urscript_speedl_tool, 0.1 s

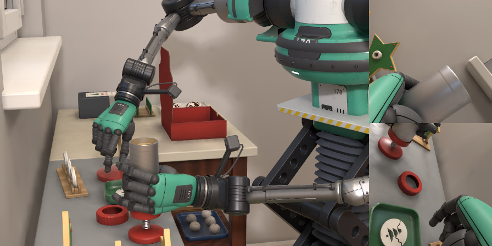R -159 381 1204, -15 99 -1, -34 -6 -94, 37, tips 14 11 124, 15 83 125, 6 44 74, -10 41 65, -21 39 59. L -117 326 986, -90 -19 38, 37 10 92, 5, tips 22 -26 126, 25 -56 122, 6 -37 103, -10 -35 100, -28 -75 110. Camera 453, 0 24 97, 100 1 0

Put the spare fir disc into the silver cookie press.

speedl(in_tool([-0.125, -0.054, -0.003, -0.19, -0.45, -0.76]), a=5) # right
rq_move(155) # right
set_thumb([0.000, 0.000, 0.000]) # right
set_index([0.000, 0.000, 0.000]) # right
set_middle([0.000, 0.000, 0.000]) # right
set_ring([0.000, 0.000, 0.000]) # right
set_little([0.000, 0.000, 0.000]) # right
speedl(in_tool([0.000, 0.000, 0.000, 0.00, 0.00, 0.00]), a=5) # left
rq_move(255) # left
set_thumb([0.000, 0.000, 0.000]) # left
set_index([0.000, 0.000, 0.000]) # left
set_middle([0.000, 0.000, 0.000]) # left
set_ring([0.000, 0.000, 0.000]) # left
set_little([0.000, 0.000, 0.000]) # left
